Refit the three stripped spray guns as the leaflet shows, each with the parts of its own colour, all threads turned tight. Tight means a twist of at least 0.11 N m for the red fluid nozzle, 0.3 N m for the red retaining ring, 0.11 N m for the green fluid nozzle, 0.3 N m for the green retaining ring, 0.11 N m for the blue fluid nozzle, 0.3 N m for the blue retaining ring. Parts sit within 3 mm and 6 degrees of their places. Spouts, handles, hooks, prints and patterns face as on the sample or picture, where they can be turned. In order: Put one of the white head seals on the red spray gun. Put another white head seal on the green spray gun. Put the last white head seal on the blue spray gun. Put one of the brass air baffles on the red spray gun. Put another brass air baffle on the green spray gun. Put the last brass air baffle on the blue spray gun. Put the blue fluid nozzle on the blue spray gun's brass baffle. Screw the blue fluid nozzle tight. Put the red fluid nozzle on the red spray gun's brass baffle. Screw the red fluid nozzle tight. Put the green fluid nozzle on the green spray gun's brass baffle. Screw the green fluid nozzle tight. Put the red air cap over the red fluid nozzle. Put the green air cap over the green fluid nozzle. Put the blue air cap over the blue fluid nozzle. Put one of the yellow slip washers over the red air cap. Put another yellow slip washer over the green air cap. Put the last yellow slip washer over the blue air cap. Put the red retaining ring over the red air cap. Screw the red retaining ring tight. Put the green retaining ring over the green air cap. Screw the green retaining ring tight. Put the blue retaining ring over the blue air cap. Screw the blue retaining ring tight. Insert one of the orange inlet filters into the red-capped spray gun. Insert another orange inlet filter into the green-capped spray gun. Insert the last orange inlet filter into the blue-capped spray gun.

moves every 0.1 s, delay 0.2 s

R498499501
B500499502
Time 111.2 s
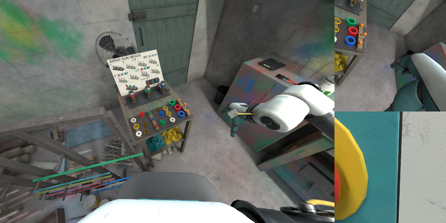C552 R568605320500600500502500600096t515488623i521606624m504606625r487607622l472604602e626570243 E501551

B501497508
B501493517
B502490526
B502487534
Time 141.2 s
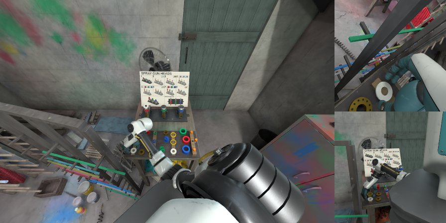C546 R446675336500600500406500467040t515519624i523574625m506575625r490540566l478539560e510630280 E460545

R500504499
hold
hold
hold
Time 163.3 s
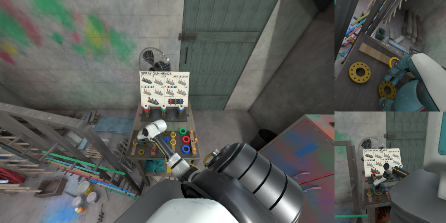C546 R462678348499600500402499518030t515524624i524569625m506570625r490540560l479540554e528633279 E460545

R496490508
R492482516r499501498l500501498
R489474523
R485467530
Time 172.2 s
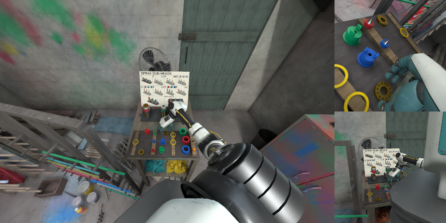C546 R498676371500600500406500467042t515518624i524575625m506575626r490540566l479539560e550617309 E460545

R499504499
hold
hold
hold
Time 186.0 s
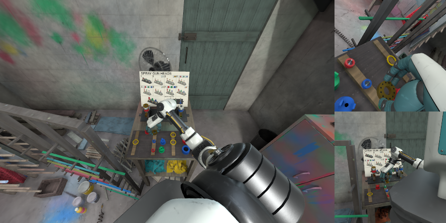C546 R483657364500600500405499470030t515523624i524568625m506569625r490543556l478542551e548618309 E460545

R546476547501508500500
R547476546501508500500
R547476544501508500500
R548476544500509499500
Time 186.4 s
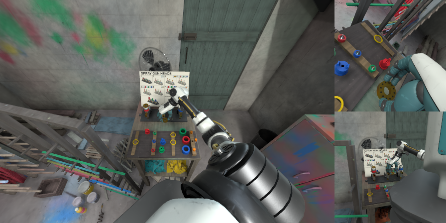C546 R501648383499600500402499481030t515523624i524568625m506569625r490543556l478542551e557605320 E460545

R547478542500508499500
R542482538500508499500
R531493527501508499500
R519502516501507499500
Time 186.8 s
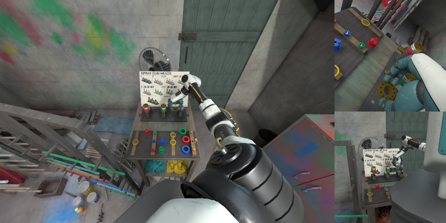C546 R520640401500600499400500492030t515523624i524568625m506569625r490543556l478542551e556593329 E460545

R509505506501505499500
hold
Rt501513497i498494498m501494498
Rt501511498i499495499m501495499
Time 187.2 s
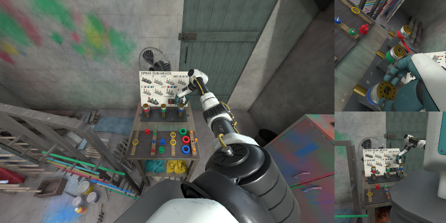C546 R527640407500600500400500501030t515523624i524568625m506569625r490543556l478542551e554591331 E460545

hold
Ri499495499
hold
R499497497
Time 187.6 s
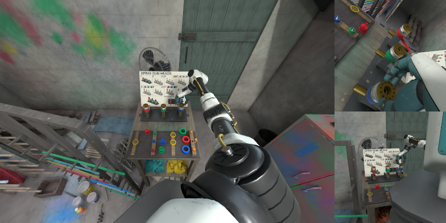C546 R527640407501600500400501501031t515523624i524568625m507569626r490543556l478542551e554591331 E460545

hold
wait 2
R500498498500500501500
R500498497501500503500
R500499497502500503500
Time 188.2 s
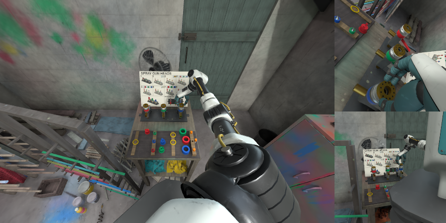C546 R527640407500600500400500501031t515523624i524568625m507569626r490543556l478542551e554591331 E460545

R500501497
R500503498
R500504498
R499504498
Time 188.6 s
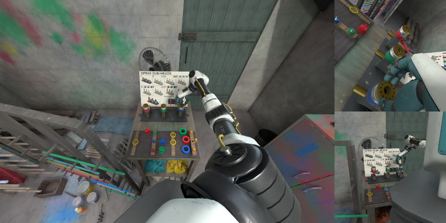C546 R526642407498600502400498501031t515523624i524568625m507569626r490543556l478542551e556592330 E460545

R500504498
R500502498
hold
R500498498t502512498i499494499m499493498
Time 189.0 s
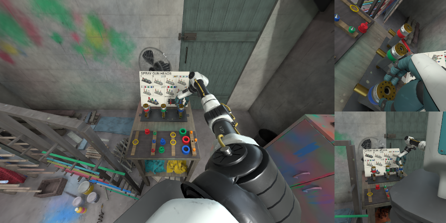C546 R527643407497600502400497501031t515523624i524568625m507569626r490543556l478542551e555592330 E460545

hold
hold
hold
hold
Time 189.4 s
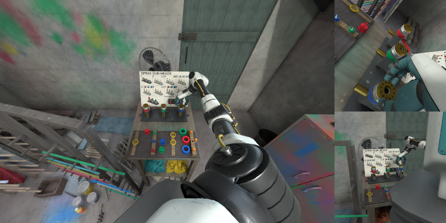C546 R527643407497600502400497501030t516523625i524568625m506569626r490543556l478542551e555592330 E460545

hold
Rt500506499i499497499m500497499
Rt501500500i500499500m500499500
Rt500498500i500502500m500502500
Rt500496500i500504500m500504500
Rt500491500i500511500m500510500r500499502l500499501
Rt499493500i500509500r500498506l500499503
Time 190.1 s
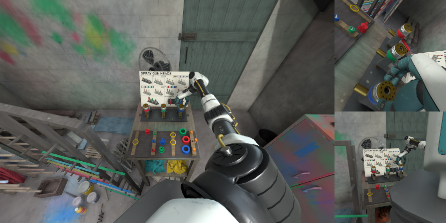C546 R527643407498600502400498501035t516521625i524571625m506571626r490543556l478542551e555592330 E460545

Rt499496500i500505500r500498506l500499503
Rm500501500r500497504l501499505
Rr500499505l500500503
Rt500501500r500501503l500500503
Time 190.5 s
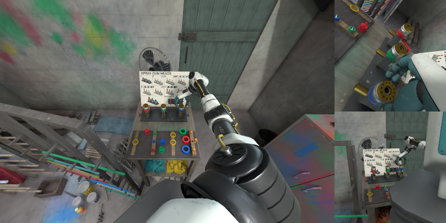C546 R527643407498600502400498501050t515514625i524579626m506580626r490540562l478540555e555592330 E460545

Rr500501503
hold
Rl501500501
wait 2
R499487497t500512500i500488500m500487500l500499501
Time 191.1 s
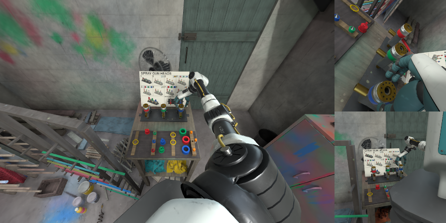C546 R527643407498600502400498501049t515515625i524579626m506579626r490540566l479540558e555592330 E460545

R497477495
R486479484t500503499i500498499m500498499
R472490471t500503499i500497499m500497499
R459505459499500499500t500505499i500496500m500496499
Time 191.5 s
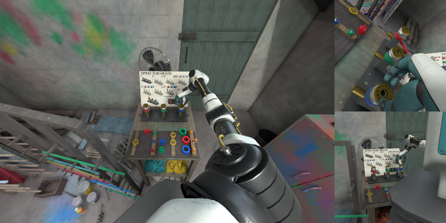C546 R525638405498600502400498501030t515524625i524569625m506569626r490540566l478539559e559592328 E460545

R453514456t501512498i499492499m500491498r500500497l501500498
R451521454t501516496i499491498m500491497
R452523454t500499500i500500501m500501500r500500501l500500501
R454524453499500500500t499492502i501504501m500505502r500500502
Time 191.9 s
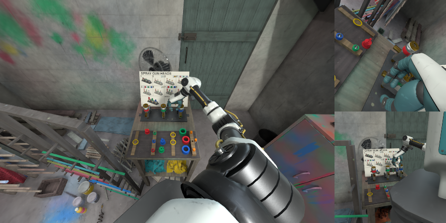C546 R508642390499600501400499501012t516535622i523562624m506562623r490540564l479539558e565601319 E460545

R457525453
R459527452
R462529450
R467528451
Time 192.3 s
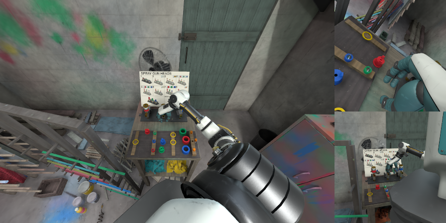C546 R491653372499600500400499501024t515527624i524566625m506566625r490540566l478539560e559615308 E460545

R471527453
R478522462500500499500
R484517473
R491510486
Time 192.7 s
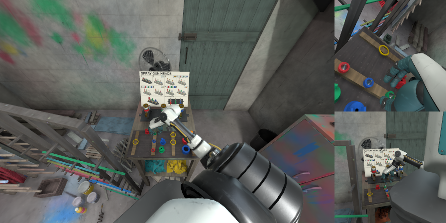C546 R480664354499600500400499501024t515527624i524566625m506566625r490540566l478539560e550627293 E460545

R497504494
hold
hold
hold
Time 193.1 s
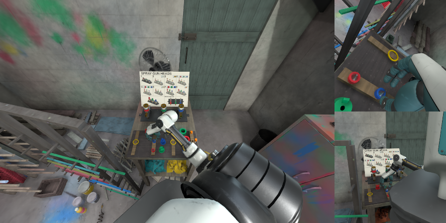C546 R478666351500600500400500501024t515527624i524566625m506566625r490540566l478539560e547629289 E460545

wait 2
R499499500
R499499501
hold
R499499500
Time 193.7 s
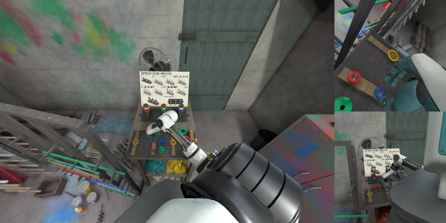C546 R478667351500600500400500501024t515527624i524566625m506566625r490540566l478539560e547629289 E460545

hold
hold
R499506499
R499514499
R500518499
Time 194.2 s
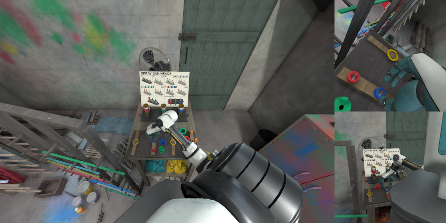C546 R478667351500600500400500501024t515527624i524566625m506566625r490540566l478539560e547629289 E460545

R500516499
R499510499
hold
hold
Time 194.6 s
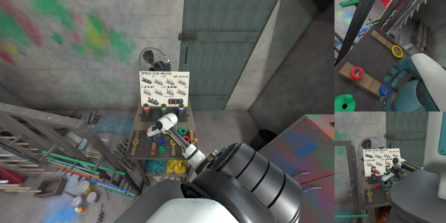C546 R478674351500600500400500501024t515527624i524566625m506566625r490540566l478539560e545630287 E460545

hold
Rt500505500i500496500m500495500
hold
Rt500505500i500496500m500495500
Rt500499500i500496500m501500500
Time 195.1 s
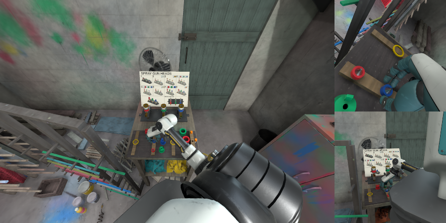C546 R478674351500600500400500501018t515530624i524563625m506563625r490540566l478539560e545630287 E460545

R500499499t500499500i500496500
Rt501505499i499500500m500497499
Rt501513497i499498499m499494498r500500498l501500498
Rr500500497
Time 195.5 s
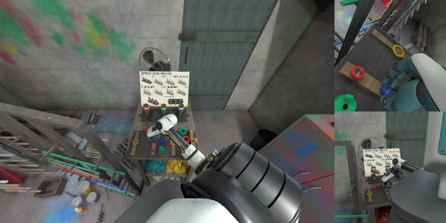C546 R478674351500600500400500501018t515529625i524561625m507562625r490540566l478539560e545630287 E460545

Ri499496499m500494498r500500497l501500497
Rt501512496i499495498r500500497
Ri499494498m500493497r500500497l501500497
Rt501513496r500500497
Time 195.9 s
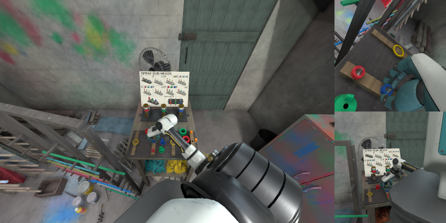C546 R478674351500600500400500501015t515532624i523562625m506562625r490540562l479539557e545630287 E460545

Rm500492497r500500497l500500498
R499497499i499494498r500501497l500500498
R500492500t501514496l500500498
R501486502m499492497l500501498
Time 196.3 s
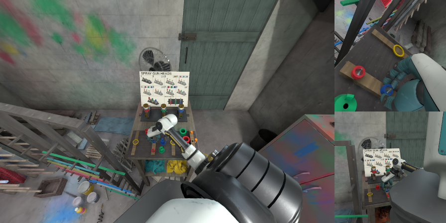C546 R478674351500600500400500501015t515532624i524562625m507562625r491540559l479539554e545630287 E460545

R506482509i499493498r499501498
R512480517t501515496l500501499
R519478527r500501499l500501499
R524477534r500502499
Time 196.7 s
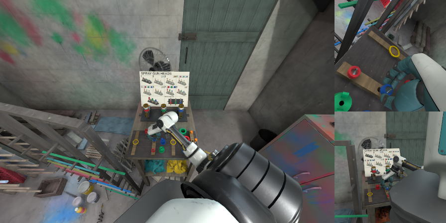C546 R481668355500600500400500501015t515532624i524561625m506562625r490541557l479540552e549628292 E460545

R529473541t500516495m500491497l500501499
R533471545
R536468546m500491496
R539468545i499492498
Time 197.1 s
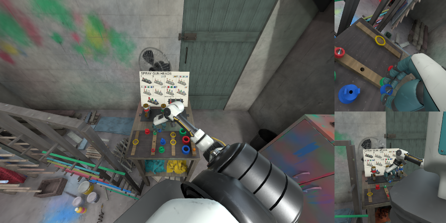C546 R491659370500600500400500501014t514532624i524561625m506562626r490543556l478542551e558618305 E460545

R540468543
R541467542
R541467542
R542467541
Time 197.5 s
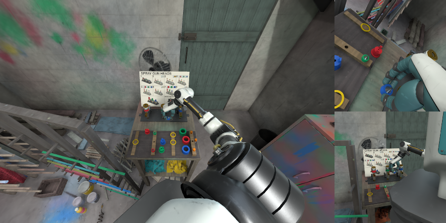C546 R507647387500600500400500501014t514532624i524561625m507562626r490543556l478542550e564604317 E460545

R541470539
R538474536
R527488525
R516500515t502517495m499490496
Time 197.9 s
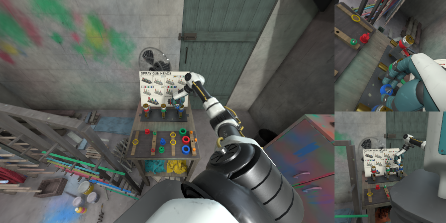C546 R522636403499600500400499501014t514532624i524561625m507562626r490543556l478542550e560593327 E460545

R506505505
hold
hold
hold
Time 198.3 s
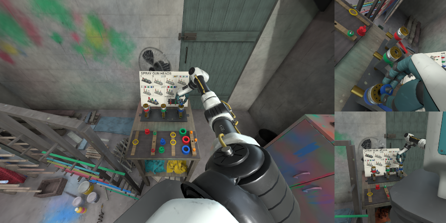C546 R527637407500600500400500501014t514532624i524561625m506562626r490543556l478542550e555590331 E460545

hold
hold
R501498496
hold
hold
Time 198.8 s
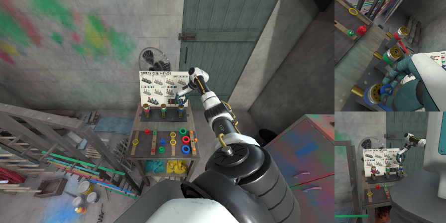C546 R527637407500600500400500501014t514532624i524561625m506562626r490543556l478542550e555590331 E460545

hold
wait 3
R500500498
R500502498
R499504498
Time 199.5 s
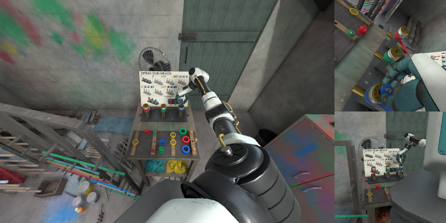C546 R527637407500600500400500501014t514532624i524561625m506562626r490543556l478542550e556590330 E460545

R499504498
R500504498
R500503498
R500501497
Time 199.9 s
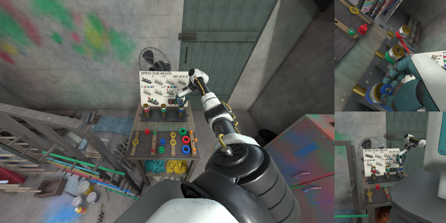C546 R527640407500600500400500501014t514532624i524561625m506562626r490543556l478542550e555591330 E460545

R500498497
hold
hold
hold
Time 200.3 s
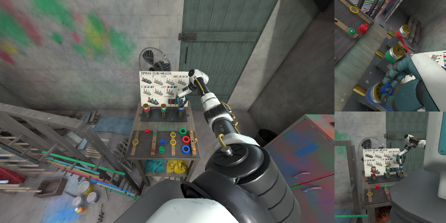C546 R527640407500600500400500501014t514532624i524561625m506562626r490543556l478542550e555591330 E460545

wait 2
R501498498500513500500
R501498498500526500500
R501498497500534500500
R500498497500535500500
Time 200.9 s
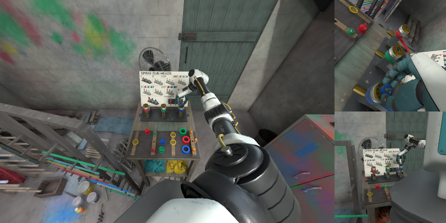C546 R527640407500600500401500511014t514532624i524561625m506561626r490543556l478542550e562593327 E460545

R500498497500535500500
R499498497501533500500
R499498498501521501500
R499498498500510501500
